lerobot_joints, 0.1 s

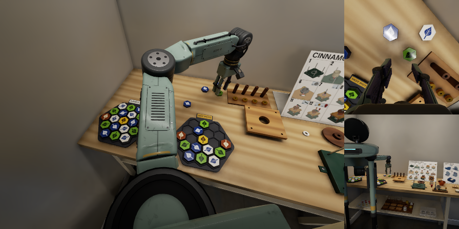R joints 0 102 94 72 -103 -90 -87, 724 -363 66, -1 0 -100, 27 -96 -1, 50. Torso joints 618. Base. Head -10 52. Camera 230 -13 540, 61 -11 -79, -17 -98 0
{"j1.pos": -0.4, "j2.pos": 101.7, "j3.pos": 94.2, "j4.pos": 72.4, "j5.pos": -102.7, "j6.pos": -89.9, "j7.pos": -87.4, "grip.pos": 42, "t1.pos": 617.8, "forward.pos": 0.0, "left.pos": 0.0, "turn_left.pos": 0.0, "pan.pos": -10.0, "tilt.pos": 51.9}

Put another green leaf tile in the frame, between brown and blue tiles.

{"j1.pos": 3.5, "j2.pos": 100.3, "j3.pos": 95.3, "j4.pos": 65.0, "j5.pos": -101.2, "j6.pos": -89.6, "j7.pos": -89.0, "grip.pos": 42, "t1.pos": 617.8, "forward.pos": 0.0, "left.pos": 0.1, "turn_left.pos": 0.0, "pan.pos": -10.0, "tilt.pos": 51.9}
